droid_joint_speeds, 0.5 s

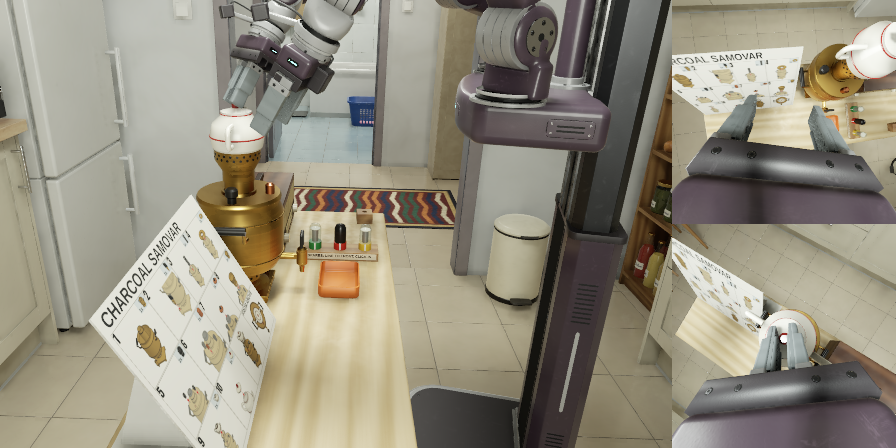R joints -35 60 -15 77 22 28 144, 564 209 418, 33 44 -84, 81 -59 0, 14. L joints 41 25 -4 128 67 23 74, 420 397 426, 50 -4 -86, -6 -100 1, 74. Torso joints 849. Base. Camera 122 1208 608, 21 -90 -38, -97 -24 2

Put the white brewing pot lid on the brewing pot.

[0.00, 0.01, 0.00, -0.01, -0.01, 0.01, 0.01, 0.70, 0.00, 0.00, 0.00, 0.00, 0.00, 0.00, 0.00, 0.22, 0.000, 0.000, 0.000, 0.000]
